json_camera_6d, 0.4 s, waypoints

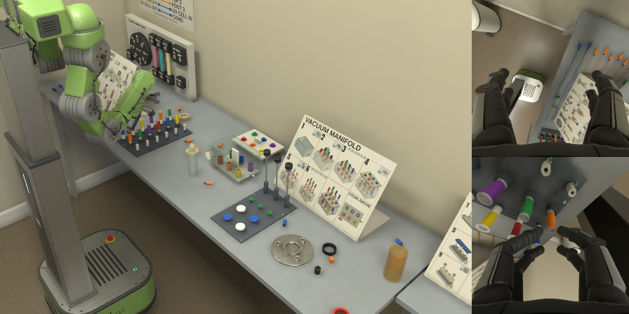R -464 -129 2093, -38 70 60, -23 56 -80, 21, tips 18 -18 147, 18 19 146, -18 19 147, -18 -19 147. L -999 -509 2320, 0 82 57, 54 -48 69, 126, tips 18 74 147, 18 -74 147, -18 -74 147, -18 74 147. Base. Camera 1204, 0 -82 -58
{"right": {"position": [-0.464, -0.129, 2.093], "rotation": [0.896, 0.442, 0.053, -0.229, 0.560, -0.796], "gripper": 0.021, "thumb": [0.018, -0.018, 0.147], "index": [0.018, 0.019, 0.146], "middle": [-0.018, 0.019, 0.147], "ring": [-0.018, -0.019, 0.147]}, "left": {"position": [-0.999, -0.509, 2.320], "rotation": [-0.844, -0.305, 0.441, 0.536, -0.483, 0.692], "gripper": 0.126, "thumb": [0.018, 0.074, 0.147], "index": [0.018, -0.074, 0.147], "middle": [-0.018, -0.074, 0.147], "ring": [-0.018, 0.074, 0.147]}, "base": [0.000, 0.000, 0.000]}

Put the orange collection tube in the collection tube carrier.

{"right": {"position": [-0.474, -0.118, 2.105], "rotation": [0.892, 0.447, 0.064, -0.225, 0.562, -0.796], "gripper": 0.021, "thumb": [0.018, -0.019, 0.147], "index": [0.018, 0.019, 0.146], "middle": [-0.018, 0.019, 0.147], "ring": [-0.018, -0.019, 0.147]}, "left": {"position": [-0.999, -0.509, 2.320], "rotation": [-0.844, -0.305, 0.442, 0.536, -0.483, 0.692], "gripper": 0.126, "thumb": [0.018, 0.074, 0.147], "index": [0.018, -0.074, 0.147], "middle": [-0.018, -0.074, 0.147], "ring": [-0.018, 0.074, 0.147]}, "base": [0.000, 0.000, 0.000]}
